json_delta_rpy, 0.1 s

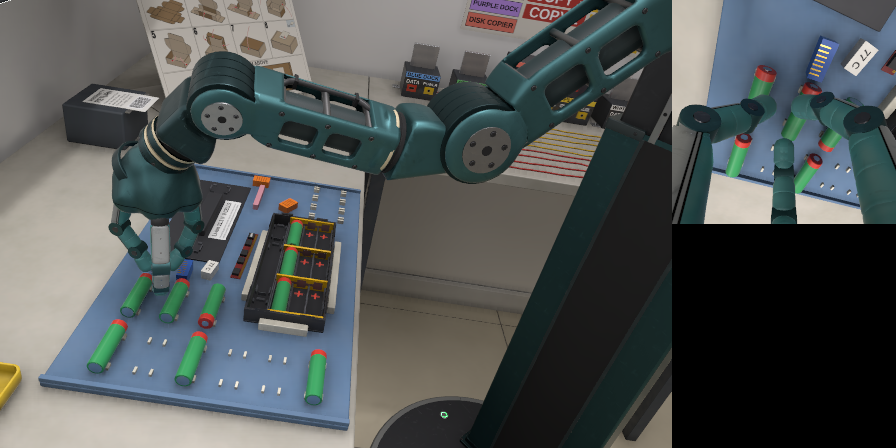R 566 -303 879, 1 -3 -100, -62 78 -3, 28, tips 0 -16 153, 14 8 153, -30 17 153. Base. Camera 769 194 1296, -59 -60 -54, -77 62 14

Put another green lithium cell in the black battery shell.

{"arm": {"position": {"x": 5.0, "y": -0.4, "z": -0.1}, "rotation": {"roll": 0.4, "pitch": 0.4, "yaw": 2.4}, "grip": 0.18}}
